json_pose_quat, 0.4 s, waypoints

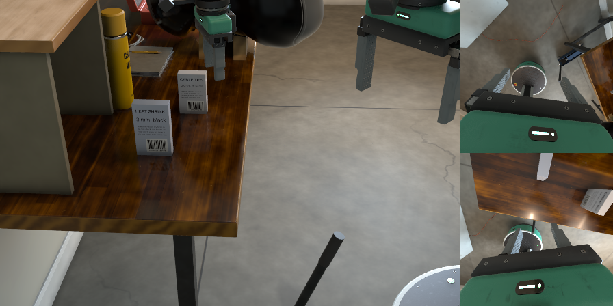R 483 -556 211, 0 1 -100, -39 -92 0, 63. L 622 -14 392, 0 0 -100, 0 -100 0, 110. Camera 1217 357 726, -55 -65 -53, -76 65 -1
{"right": {"position": [0.483, -0.556, 0.211], "rotation": [0.002, -0.980, 0.199, 0.003], "gripper": 0.063}, "left": {"position": [0.622, -0.014, 0.392], "rotation": [0.001, -1.000, -0.001, 0.001], "gripper": 0.110}}

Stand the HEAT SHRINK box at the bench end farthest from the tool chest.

{"right": {"position": [0.585, -0.647, 0.188], "rotation": [0.002, -0.938, 0.347, -0.004]}, "left": {"position": [0.622, -0.013, 0.392], "rotation": [0.000, -1.000, -0.001, 0.001]}}
